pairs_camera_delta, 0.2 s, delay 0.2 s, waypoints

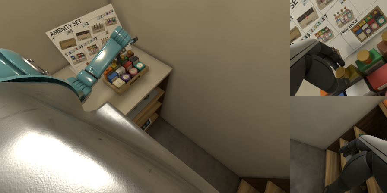R 313 554 524, 0 53 85, 93 -31 19, 96, tips 15 -12 123, 21 106 124, 4 106 125. L -172 -198 716, 0 53 85, 79 51 -32, 28, tips 14 -26 124, 24 -68 126, 6 -68 125. Base. Head 40 58. Camera 1473, 0 -53 -85

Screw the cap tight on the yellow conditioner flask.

R: position x=+0 y=+1 z=+0 rotation rx=-0.1 ry=-0.1 rz=-0.5 thumb thumb_x=+0 thumb_y=+0 thumb_z=+0 | L: position x=+0 y=+1 z=+0 rotation rx=-0.1 ry=+0.0 rz=+0.1 grip=-8 thumb thumb_x=+1 thumb_y=-4 thumb_z=+1 index index_x=+0 index_y=+6 index_z=+0 middle middle_x=+0 middle_y=+4 middle_z=+1 | head pan=-0.1 tilt=+0.0
